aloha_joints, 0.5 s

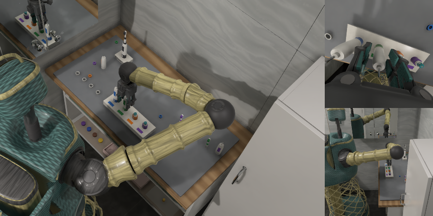R joints 113 38 64 126 98 70 -84, 569 -73 114, 1 0 -100, -24 -97 -1, 46. Torso joints 576. Base. Camera -406 -568 1688, 54 17 -82, 47 -88 13
[1.981, 0.670, 1.113, 2.204, 1.713, 1.227, -1.463, 0.41, 0.576, 0.000, 0.000, 0.000]

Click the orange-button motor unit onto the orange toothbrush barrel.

[2.063, 0.682, 1.179, 2.189, 1.837, 1.300, -1.447, 0.41, 0.576, 0.000, 0.000, 0.000]
